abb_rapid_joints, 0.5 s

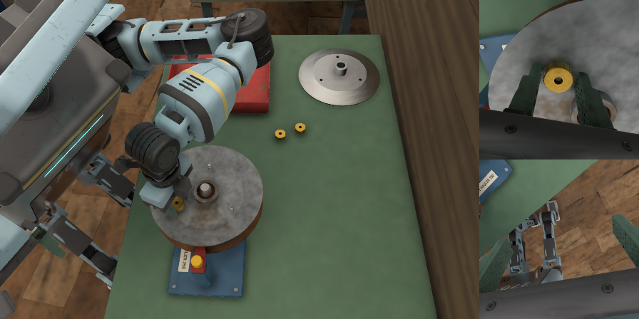R joints 20 136 45 115 -38 91 -131, 354 -247 356, 0 0 -100, 0 -100 0, 110. L joints 134 20 -90 118 -77 88 -78, 374 29 149, 1 0 -100, -7 100 0, 37. Torso joints 356. Base. Camera 712 -210 882, -31 45 -84, 87 49 -6
T_ROB_R: MoveAbsJ [20.4,136.2,45.0,115.1,-37.5,91.1,-130.9], vmax, fine, tool0;
T_ROB_R: g_MoveTo 110.0;
T_ROB_L: MoveAbsJ [133.7,19.7,-89.9,118.2,-77.4,88.4,-77.8], vmax, fine, tool0;
T_ROB_L: g_MoveTo 36.6;
Set_torso [355.8];
Set_base [0.0,0.0,0.0];

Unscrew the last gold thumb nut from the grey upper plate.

T_ROB_R: MoveAbsJ [20.2,136.2,45.0,115.3,-37.6,90.9,-130.8], vmax, fine, tool0;
T_ROB_L: MoveAbsJ [129.3,19.5,-85.8,118.0,-79.6,92.7,-141.6], vmax, fine, tool0;
Set_torso [356.7];
